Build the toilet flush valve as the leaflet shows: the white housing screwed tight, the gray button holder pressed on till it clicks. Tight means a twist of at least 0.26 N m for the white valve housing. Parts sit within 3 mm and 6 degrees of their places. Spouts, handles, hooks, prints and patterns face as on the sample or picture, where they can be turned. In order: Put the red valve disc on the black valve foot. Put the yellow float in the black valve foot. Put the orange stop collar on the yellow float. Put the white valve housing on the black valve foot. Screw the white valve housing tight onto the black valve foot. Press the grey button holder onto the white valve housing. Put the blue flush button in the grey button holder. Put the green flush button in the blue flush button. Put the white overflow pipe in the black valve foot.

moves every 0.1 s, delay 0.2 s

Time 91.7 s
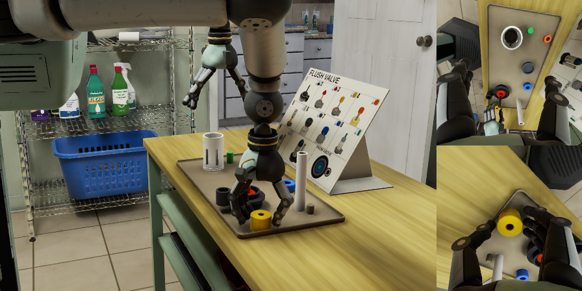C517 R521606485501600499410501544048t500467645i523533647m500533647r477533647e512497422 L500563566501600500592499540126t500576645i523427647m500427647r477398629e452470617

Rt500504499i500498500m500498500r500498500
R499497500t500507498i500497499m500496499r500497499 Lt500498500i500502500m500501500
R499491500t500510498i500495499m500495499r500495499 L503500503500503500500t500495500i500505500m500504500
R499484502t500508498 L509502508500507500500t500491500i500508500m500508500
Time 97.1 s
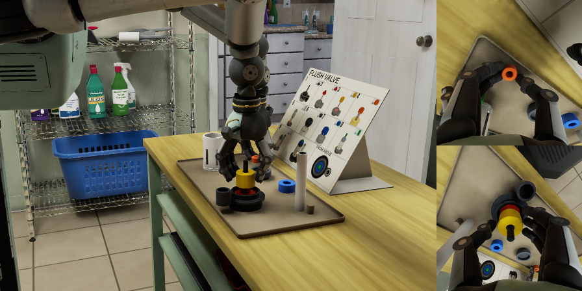C517 R514594513502600500409502542051t500466645i523532647m500535647r477532647e510489447 L525609592501600500581499441021t500520645i523482646m500481647r477397629e465497614

R499495499 L500494499t500483493i500511496m500517494r500506505
R499488499 L500486499t500475487i500518492m500524489r500506505
R499477494 L499475496500499500500t500480491i500513495m500520492r500507505
R499466485e498477483 L498463491500497500500r500507504
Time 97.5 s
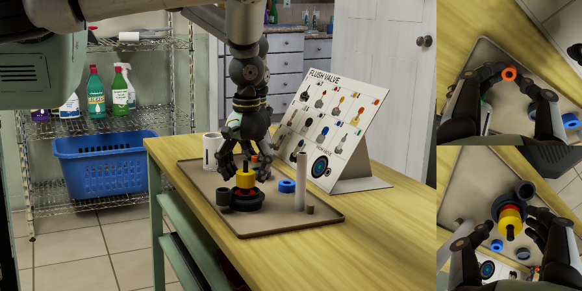C517 R514593513502600500409502542058t500462645i523537647m500538647r477537647e510488447 L525608592501600500581499441017t500517644i523486645m500482646r477404635e465497614

R499463472e497474472 L497456482500495500500r500507504
R499468459e497479460 L496455473501492501500t500480491i500514494m500520492r500507504
R498475452499500501500e496484455 L495461465501489501500t500477489i500516493m500522491r500507504
R499477450499499501500e492483454 L495467458500487501500t500474487i500518492m500524489r500507503
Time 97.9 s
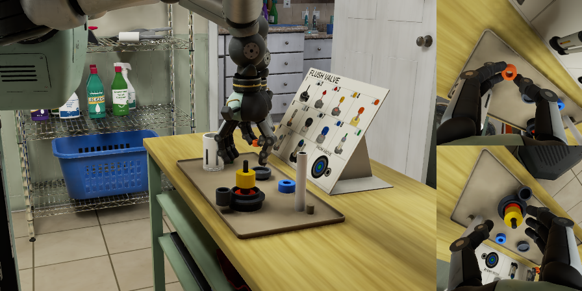C517 R514580507502600500409502542058t500462645i523537647m500538647r477537647e509479439 L525594588501600500583499445015t500516643i523487645m500484646r477413640e463490615

R499478450 L494474454500486501500t500473486i500520491m500525488e514486483
R498479449 L493480451500485501500r500504501e518480476
R498481448 L493484449500484501500t500474486r500502501e520483473
R499484450e479484459 L493488448500483501500e521491473
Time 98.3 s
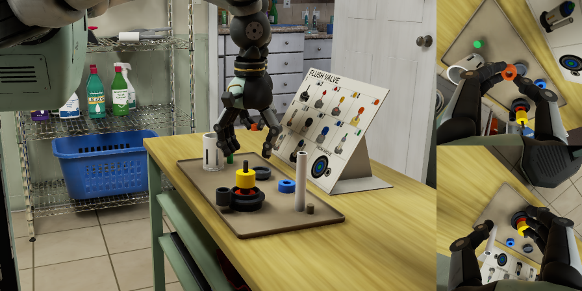C517 R514570486502600499409502541058t500462645i523537647m500538647r477537647e506472417 L523579571500600501592500461014t500515643i523487645m500484646r477420644e466483610

R499489459499499501500e481485469 L493492448500483501500e521490469
R499494472e487494479 L492495448500484501500e521491466
R499498483499500500500 L492498448500483500500e522499464
L492501448500483500500e522506464
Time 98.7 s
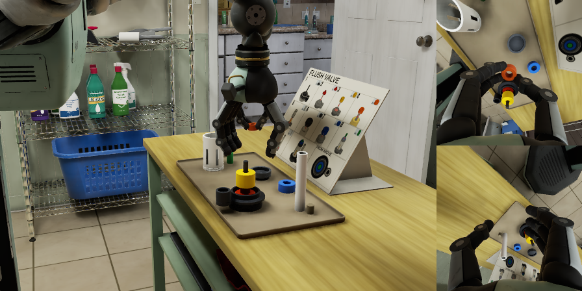C517 R514563465501600499409501541058t500462645i523537647m500538647r477537647e498466398 L520574548499600501599501485014t500515643i523487645m500484646r477422645e475476598

L493504450500484501500e520506464
L493507451500484501500e518500459
L494508461500487500500e513499465
L495508475500492500500
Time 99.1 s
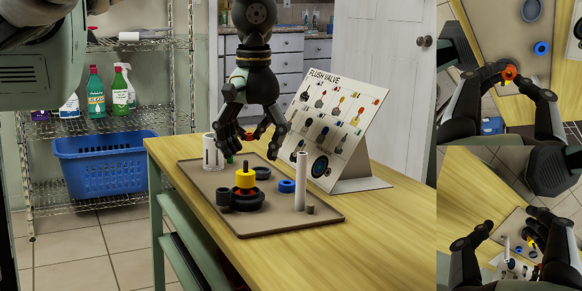C517 R514563460501600498409502541058t500462645i523537647m500538647r477537647e496465394 L518575525498600501599502510014t500515643i523487645m500484646r477422645e484476583

L497506488500495500500t500477488i500518491m500524489
Lt500482492i500514494m500520492r500502501
R499499501 L499500500t500483493i500513494m500519492r500501500
hold
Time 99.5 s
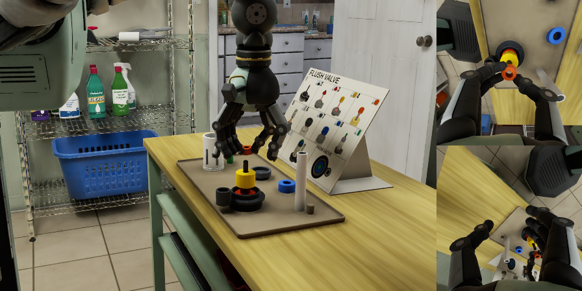C517 R514563460501600498409502541058t500462645i523537647m500538647r477537647e496465395 L516578512497600502597503524014t500515643i523487645m500484646r477422645e488477572

Lr500499500
hold
hold
L498500503
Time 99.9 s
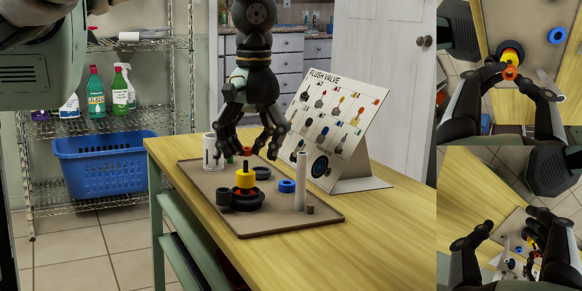C517 R514563460501600498409502541058t500462645i523537647m500538647r477537647e496465395 L516578512497600501597502525015t500516644i523487645m500484646r477423645e488477572

R498499501
hold
R499499501
hold
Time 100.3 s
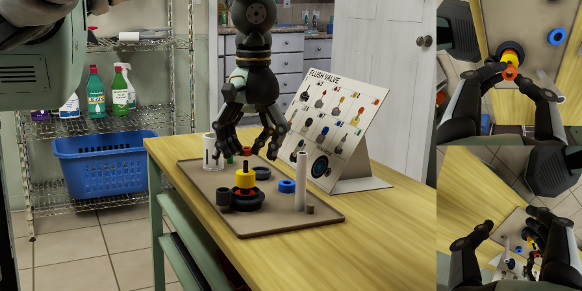C517 R514563461501600498409502541058t500462645i523537647m500538647r477537647e496465395 L516579513497600501597502525015t500517644i523488644m500484646r477422645e488477573

L499500500
L499502500498500501500
L498505501496499502500
L498508501496499501500
L499510501
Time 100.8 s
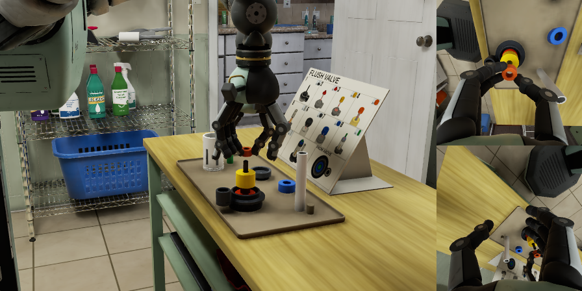C517 R514563461501600498409502541058t500462645i523537647m500538647r477537647e496465395 L516579513496600500597503525015t500517644i523488644m500484646r477422645e488478573

L499510500
L499510500500500500500
L499510500
L499509501t500478489i500514494m500521490
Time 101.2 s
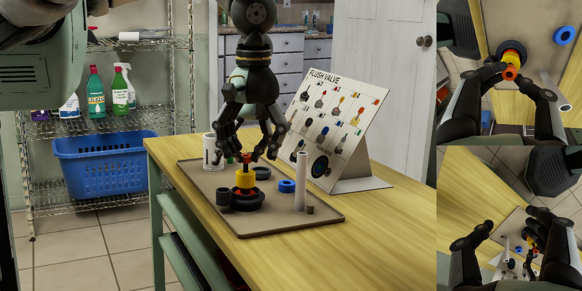C517 R514563461501600498409502541058t500462645i523537647m500538647r477537647e496465395 L516583513495600497597505525015t500517644i523488644m500484646r477422645e489481575

Lt500475487i500516493m500524489
L499502500t500473486i500518492m500526488
hold
Lt500473486
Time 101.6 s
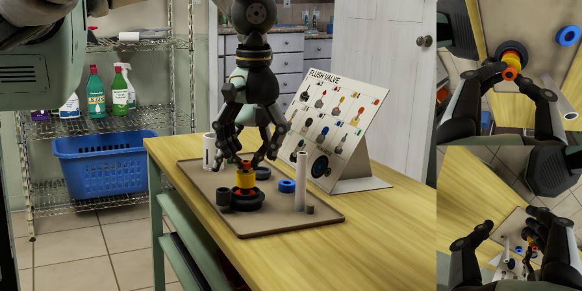C517 R514563461501600498409502541058t500462645i523537647m500538647r477537647e496465395 L516587513495600497597505525015t500516644i523488644m500484646r477422645e489483575

hold
L499503501
L499506501
L499507500
L499507500
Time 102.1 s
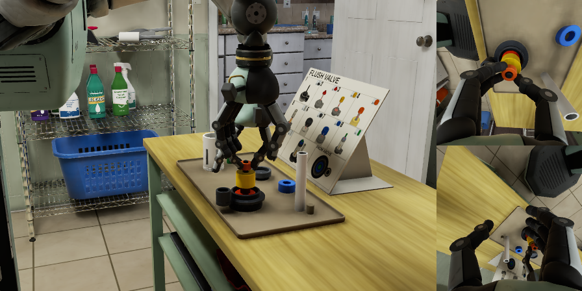C517 R514563461501600498409502541058t500462645i523537647m500538647r477537647e496465395 L516587513495600497597505525015t500516644i523488644m500484646r477422645e489484575

hold
L498504501500500501500
L498502501
L498501501
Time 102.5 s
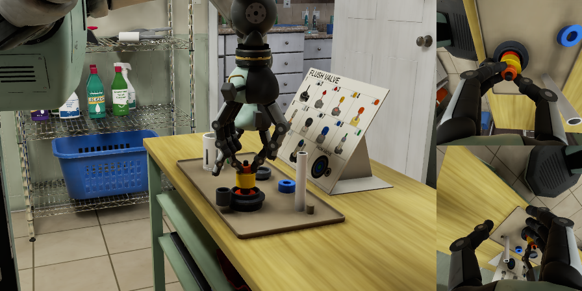C517 R514563461501600498409502541058t500462645i523537647m500538647r477537647e496465395 L516589513496600497597505525014t500516644i523488644m500484646r477422645e490485574

L498500501
hold
hold
Lt500482492i500510496m500516494
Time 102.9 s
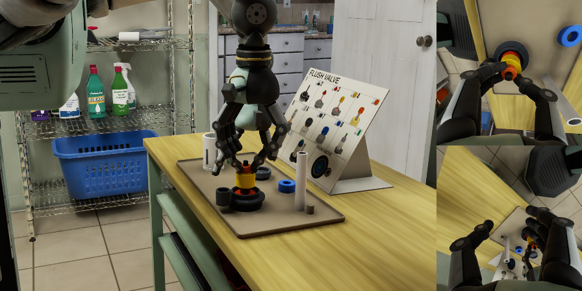C517 R514563461501600498409502541058t500462645i523537647m500538647r477537647e496465395 L516589513495600497597506525015t500516644i523488644m500484646r477422645e490485574

Lt500495501i500499502m500505500r500501500
Lt500525508i500473508m500478507r500502501
Lt500543506i500454506m500458504r500503501
Lt500556500i500450502m500455501r500503501
Li500461495
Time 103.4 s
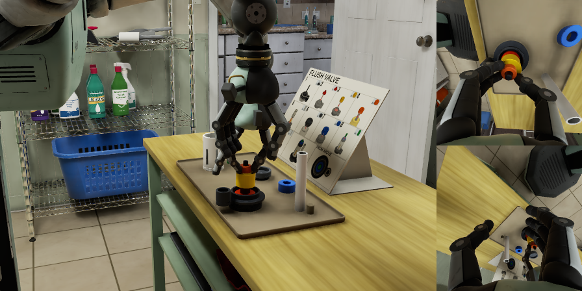C517 R514563461501600498409502541058t500462645i523537647m500538647r477537647e496465395 L516588513495600497597506525030t500523648i523476650m500475651r477423646e490485574

L500499500t500527494i500478495m500478495
Lt500513496i500488496m500485496
Lt500507497
R497501504501501499500t500501500 L499495501t500500498i500501499m500500498r500503500
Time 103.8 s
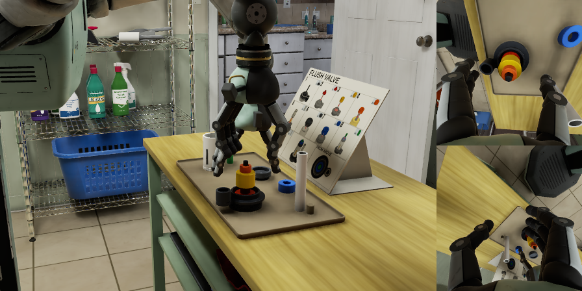C517 R514563461501600498409502541058t500462645i523537647m500538647r477537647e496465395 L516589513494600497597506525119t500571647i523430648m500434649r477426647e490485574

R493503511502504496500t500505499i500497499m500497499r500497499 L499488501t500495499i500506499m500507499r500507500
R487509521504508492500t500502500i500498500m500498500r500499500 L496484510501495499500t500492499i500510499m500511499r500510499
R481517531508512488500t500503500r500498500 L490484528501487499500t500490499i500510499m500510499r500511499
R477524539511514486500t500499500i500499500m500498500 L487487543501481499500t500491500i500510500m500510500r500510500e482492538
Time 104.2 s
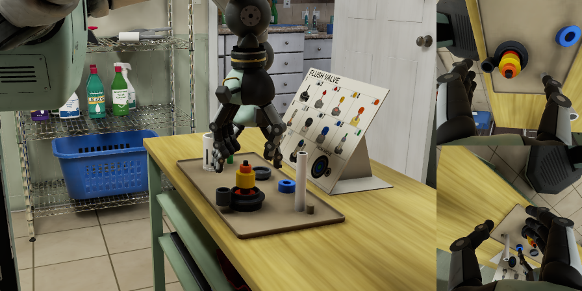C517 R513564464505600501411505545055t500464645i523536646m500536647r477536646e496466395 L516586513495600497596506526119t500570645i523432647m500433647r477431647e489484575

R475528542513515485500 L485491549502479500500t500492500i500511500m500511500r500510500e479494541
R475530542514516485500t500499500 L484494551502478500500t500493500i500511500m500511500r500511500e476498542
R477532540515516486500 L484495550502478499500t500494500i500505500m500505500r500510500e473500542
R479533537516515487500 L485496549502479499500t500493499i500505500m500505500r500505500e471501539
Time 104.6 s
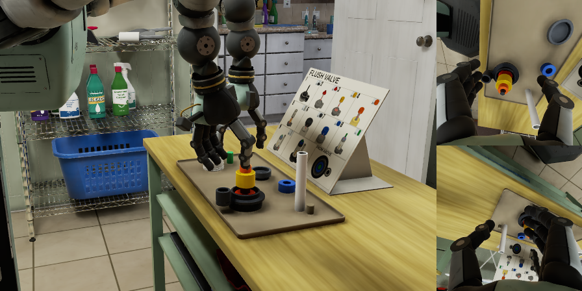C517 R504575481528595515424512564053t500464645i523535646m500535647r477535647e503472406 L510581532497600498585504553097t500560645i523444647m500446647r477444647e482480590

R481531534516513488500 L485497547502480500500t500492499i500504500r500504500e471503535
R485528530514511489500e499532583 L485498546501480500500t500501500i500503500e469504533
R491521521511508492500e491518568 L485499547501479499500t500491501i500508500m500508500r500508500e465504533
R497513512507505495500e490507543 L485501547502479499500t500501500i500501500m500501500r500501500
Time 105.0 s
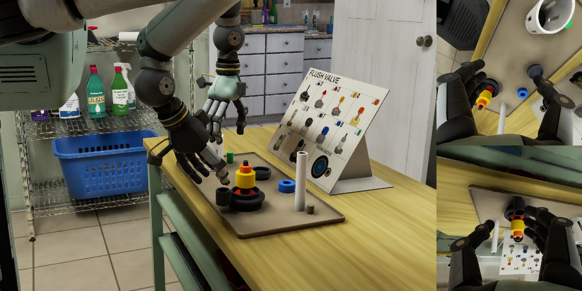C517 R496589497548583529441507580053t500464645i523534646m500534647r477535647e511485439 L503580553498600499564502577084t500553645i523451646m500451646r477451646e468481608

R499506504e495503518 L485502545502479499500t500496500r500499500
Re499500503 L488503538502482499500
L492505525501488499500
L495506515501493500500
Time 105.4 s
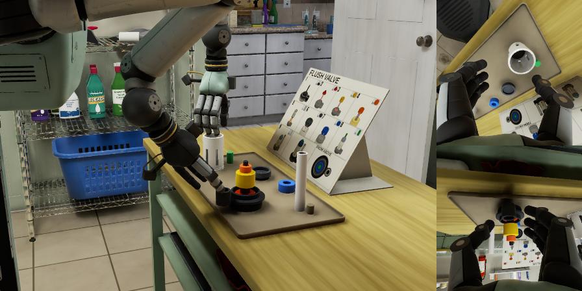C517 R494594503555577533446503584053t500464645i523534646m500534647r477535647e507490460 L497581574500600500536500593080t500551645i523453647m500454647r477454646e451483622

L497503506501497500500
hold
hold
L500499498500500500500
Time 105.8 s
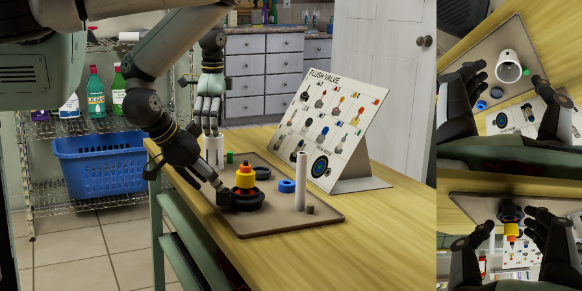C517 R495594502555577533446503584053t500464645i523534646m500534647r477535647e507490460 L495583580501600501527499596079t500550645i523453646m500453646r477453646e445486626

hold
L499499499
R499500498
hold
R499499499501500500500
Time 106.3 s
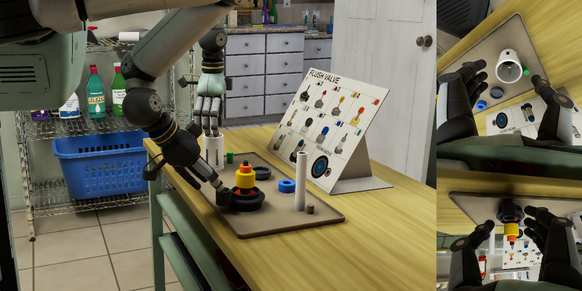C517 R495594502555577533446503584053t500464645i523534646m500534647r477535647e507490460 L495583580500600501527499596079t500550645i523453646m500453646r477452646e445486626

hold
hold
L500509499t500498500i500503500m500503500r500503500
L500518498t500494500i500507500m500507500r500507500
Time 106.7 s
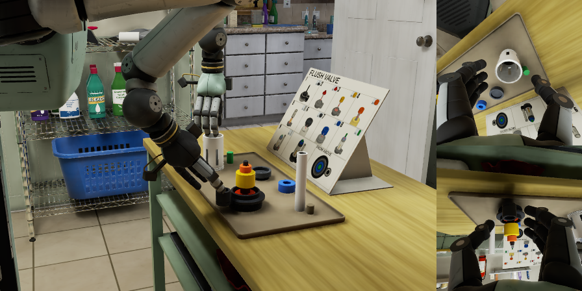C517 R495594502555577533446502584053t500464645i523534646m500534647r477535647e507490459 L495583580501600501527499596079t500550645i523453646m500453646r477452646e445486626

L500519498t500491500i500510500m500510500r500510500
L499514499t500489500i500511500m500511500r500512500
L498507499t500491500i500512500m500512500r500512500
Lt500492500i500512500m500512500r500512500
